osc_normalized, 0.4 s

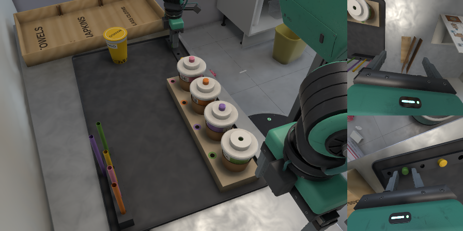R 408 -381 795, 0 -1 -100, 8 100 -1, 36. L 548 451 1097, 0 0 -100, 1 100 0, 99. Camera 764 569 1516, -22 -61 -76, -94 35 -1

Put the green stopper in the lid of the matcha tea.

[-0.004, -0.004, -0.070, 0.000, 0.000, 0.000, 0.35, 0.000, 0.000, 0.000, 0.000, 0.000, 0.000, -0.80]
